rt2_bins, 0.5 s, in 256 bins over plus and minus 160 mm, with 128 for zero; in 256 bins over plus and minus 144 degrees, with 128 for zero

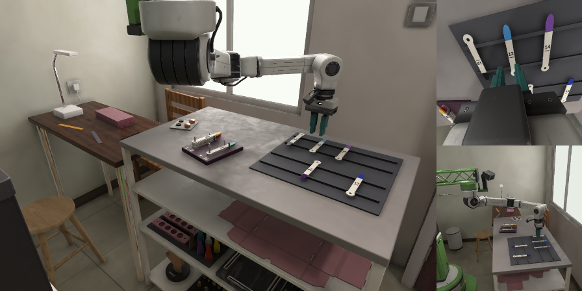R 863 -123 927, -1 0 -100, -3 -100 0, 24. Base. Camera -81 -412 1321, 71 56 -44, 61 -79 -1

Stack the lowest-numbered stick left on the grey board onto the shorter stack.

0 133 122 107 128 128 128 190 128 128 128
